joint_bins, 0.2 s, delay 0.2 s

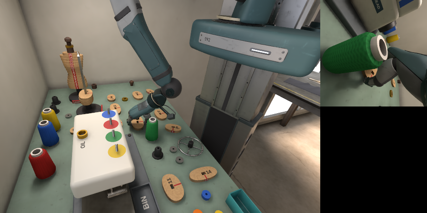R joints 56 88 129 -79 -34, 218 -241 19, -18 -33 -93, 87 -49 0, 31, tips 15 15 124, 15 78 126, 6 44 71. Torso joints 867. Base. Camera 564 206 478, -61 -57 -54, -71 70 7

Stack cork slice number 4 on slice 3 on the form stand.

130 95 143 144 124 43 128 128 128 128 128 128 128 128 126 128 128 128 128
